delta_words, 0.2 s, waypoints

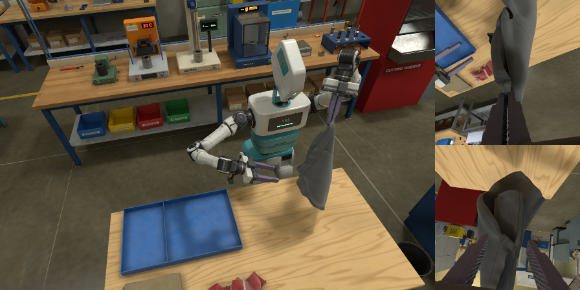R 226 1006 803, 91 41 10, -11 2 99, 65. L 433 726 846, -22 82 -53, 97 13 -21, 4. Base. Camera 1386, -3 70 71, 100 4 0

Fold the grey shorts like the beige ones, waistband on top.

R right 6 up 8 away 9 cw 5 L right 7 up 1 near 7 tipnear 1 ccw 1 tipleft 1 close 1 B500500500
